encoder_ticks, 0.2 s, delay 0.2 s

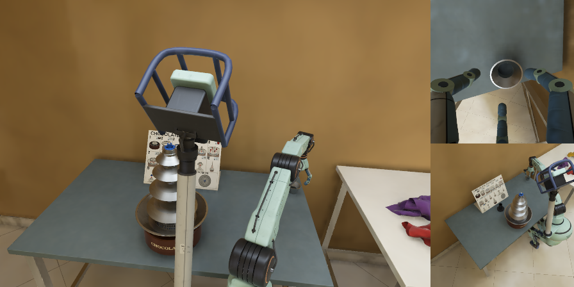R joints 24 45 43 5 77 24, 620 -260 86, 3 -2 -100, 67 -74 3, 87, tips 0 -51 147, 45 26 146, -45 26 146. Torso joints 58. Base. Camera -596 86 913, 88 7 -47, 10 -99 4
2318,2564,2537,2110,2927,2321,87,0,-51,147,45,26,146,-45,26,146,58,0,0,2048

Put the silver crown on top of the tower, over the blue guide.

2317,2570,2532,2110,2924,2322,88,0,-52,147,45,26,146,-45,26,146,58,0,0,2048
